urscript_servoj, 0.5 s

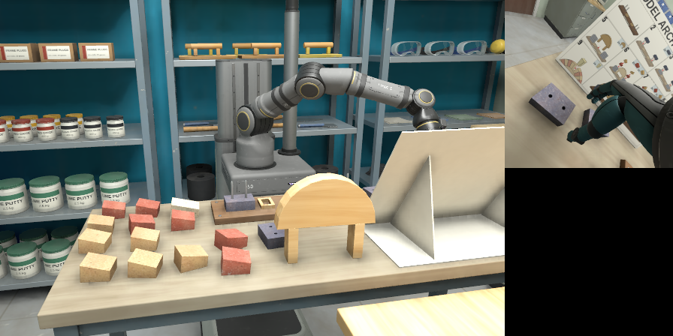R joints -32 53 44 66 -73 66 84, 447 442 73, -1 0 -100, 100 4 -1, 68, tips 13 -1 104, 18 79 106, 3 80 105. Torso joints 521. Base. Camera 1356 -249 423, -94 17 -30, 18 98 -1
servoj([-0.5506, 0.9195, 0.7750, 1.1535, -1.2797, 1.1508, 1.4678])
rq_move(40)
set_thumb([0.013, -0.001, 0.104])
set_index([0.018, 0.079, 0.106])
set_middle([0.003, 0.080, 0.105])
set_torso([0.521])
set_base([0.000, 0.000, 0.0000])

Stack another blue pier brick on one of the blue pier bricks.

servoj([-0.6836, 1.0685, 0.7340, 0.9195, -1.3024, 1.1705, 1.4179])
set_index([0.018, 0.079, 0.105])
set_base([0.000, 0.000, -0.0002])
